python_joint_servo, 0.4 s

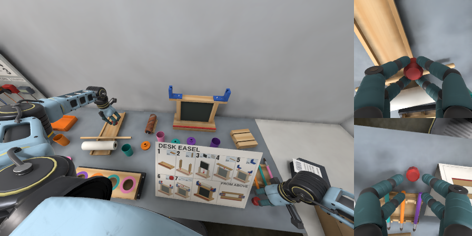R joints 81 73 -117 123 -113 63 122, 344 -284 83, 0 1 -100, -40 92 1, 29, tips 18 -23 131, 19 22 131, -19 22 131, -19 -22 131. L joints 64 77 -86 63 -86 68 -99, 421 595 110, 0 0 -100, 10 -100 0, 9, tips 19 13 130, 19 -12 130, -19 -11 130, -19 12 130. Torso joints 752. Base. Head 23 48. Camera 125 32 690, 62 26 -74, 39 -92 0
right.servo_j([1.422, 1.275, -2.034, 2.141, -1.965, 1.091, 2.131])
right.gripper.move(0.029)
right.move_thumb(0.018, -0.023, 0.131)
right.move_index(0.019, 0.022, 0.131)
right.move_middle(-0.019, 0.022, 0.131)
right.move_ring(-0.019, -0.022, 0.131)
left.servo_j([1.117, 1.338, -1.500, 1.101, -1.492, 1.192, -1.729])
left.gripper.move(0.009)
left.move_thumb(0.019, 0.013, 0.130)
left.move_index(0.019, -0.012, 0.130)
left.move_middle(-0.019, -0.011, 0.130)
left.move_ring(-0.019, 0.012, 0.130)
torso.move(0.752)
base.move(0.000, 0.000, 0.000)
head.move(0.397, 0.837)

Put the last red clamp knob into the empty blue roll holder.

right.servo_j([1.307, 1.168, -2.077, 2.004, -2.049, 0.955, 2.183])
right.move_middle(-0.019, 0.023, 0.131)
right.move_ring(-0.019, -0.023, 0.131)
left.servo_j([1.115, 1.337, -1.501, 1.100, -1.491, 1.189, -1.730])
left.gripper.move(0.000)
left.move_thumb(0.018, 0.005, 0.126)
left.move_index(0.020, 0.005, 0.122)
left.move_middle(-0.018, 0.004, 0.123)
left.move_ring(-0.018, -0.005, 0.122)
torso.move(0.753)
head.move(0.396, 0.837)
